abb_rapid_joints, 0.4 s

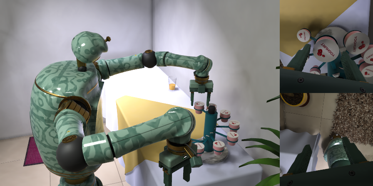R joints 145 77 -124 97 -122 123 -153, 418 -448 310, 0 -2 -100, -79 -62 1, 66. L joints 109 18 -98 55 136 -112 157, 614 194 241, 0 -1 -100, 99 -12 0, 66. Torso joints 273. Base. Camera 313 -1125 928, 0 90 -43, 100 -1 -2
T_ROB_R: MoveAbsJ [145.3,77.5,-124.2,97.1,-121.9,123.3,-153.3], vmax, fine, tool0;
T_ROB_R: g_MoveTo 66.1;
T_ROB_L: MoveAbsJ [108.8,17.7,-97.7,55.1,135.8,-112.5,156.8], vmax, fine, tool0;
T_ROB_L: g_MoveTo 66.0;
Set_torso [272.8];
Set_base [0.0,0.0,0.0];

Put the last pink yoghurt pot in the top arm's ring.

T_ROB_R: MoveAbsJ [145.3,77.5,-124.1,97.2,-121.8,123.2,-153.0], vmax, fine, tool0;
T_ROB_L: MoveAbsJ [114.7,23.7,-98.9,67.9,141.1,-115.0,164.8], vmax, fine, tool0;
Set_base [-0.2,0.2,0.0];
